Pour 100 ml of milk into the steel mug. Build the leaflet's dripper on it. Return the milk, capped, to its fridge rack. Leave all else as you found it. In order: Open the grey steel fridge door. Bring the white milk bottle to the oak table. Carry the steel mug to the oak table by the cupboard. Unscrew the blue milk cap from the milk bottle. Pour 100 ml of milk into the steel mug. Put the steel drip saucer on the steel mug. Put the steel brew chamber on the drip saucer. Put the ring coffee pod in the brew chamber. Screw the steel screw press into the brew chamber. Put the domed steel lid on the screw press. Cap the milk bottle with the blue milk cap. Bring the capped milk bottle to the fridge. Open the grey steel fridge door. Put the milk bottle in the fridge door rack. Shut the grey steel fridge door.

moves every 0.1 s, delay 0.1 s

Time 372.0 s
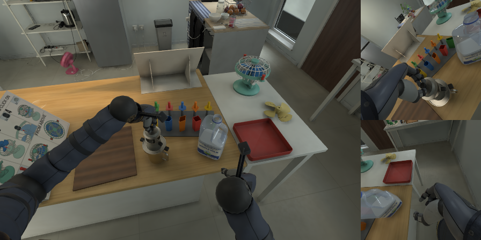C548 R542640319476573564594534496018t515524624i515570626m506544574r490540566l479539559e564636228 L471633361500600500478500402009t514466624i524441625m507442625r490457556l478458551e405611290 E510548

L501506500502500501500
L500511499504500502500
L500511499
L499509499t502491498i498506498
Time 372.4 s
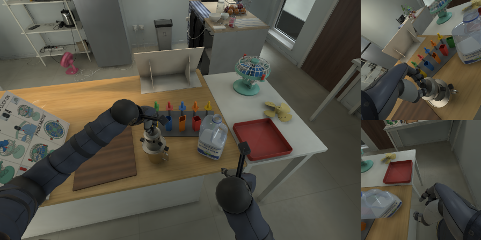C548 R542640319476573564594534496018t515524624i515570626m506544574r490540566l479539559e564636228 L471636361498600503478503402009t514466624i524441625m507442625r490457556l478458551e405612288 E510548

L500508500
L500507500
L500507500
L500507500
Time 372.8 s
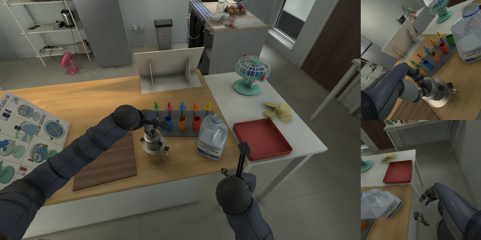C548 R542640319476573564594534496018t515524624i515570626m506544574r490540566l479539559e564636228 L471640361498600503478503402010t515467624i523440625m507443625r490457556l478458551e405613287 E510548

hold
Lt502489497i499507498m500502500
Lt503487496
Lt503486495i499508497m499503499
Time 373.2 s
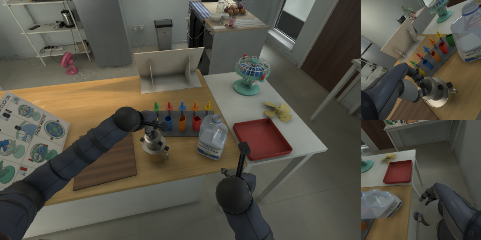C548 R542640319476573564594534496018t515524624i515570626m506544574r490540566l479539559e564636229 L471641361498600504478503402010t515467624i523441625m507443625r490457556l478458551e405613287 E510548

L500500501500500500500t503485495
hold
hold
L500501500
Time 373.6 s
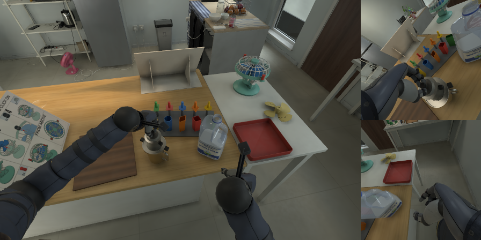C548 R542640319476573564594534496018t515524624i515570626m506544574r490540566l479539559e564636228 L471640361498600504478504402009t515466624i524441625m506443625r490457556l478458551e405613287 E510548

Lt502488497i499507498
Lt501495499i499503499m500501500
L500502500t500501500i500499500m500499500
Lt500502500i500498500m500498500
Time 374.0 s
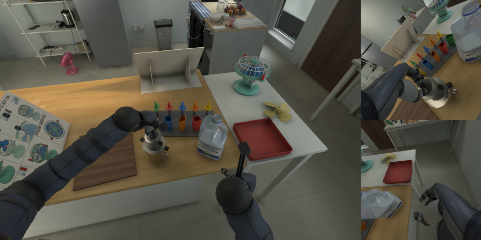C548 R542640319476573564594534496018t515524624i515570626m506544574r490540566l479539559e564636229 L471641361498600504478504402010t515467625i524440625m506443625r490457556l478458551e405613287 E510548

L500502500t500503500i500497500m500496500
Lt500503500i500495500m500495500
Lt500508499i500489500m500489500r500501504l501502502
Lt501507500i500487501m500488501r500501503l500501502
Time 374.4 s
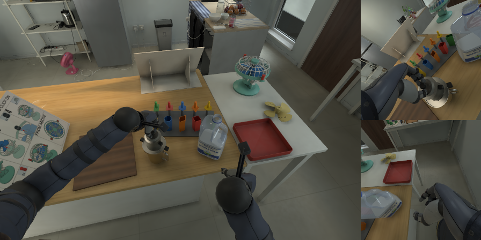C548 R542640319476573564594534496018t515524624i515570626m506544574r490540566l479539559e564636229 L471641361498600504478504402017t514471624i524438624m506439625r490457556l478458551e405613287 E510548

Li500488501m501489501r500502506l501502505
Li500492501m501493501r500501504
hold
Lr500500502l500500502
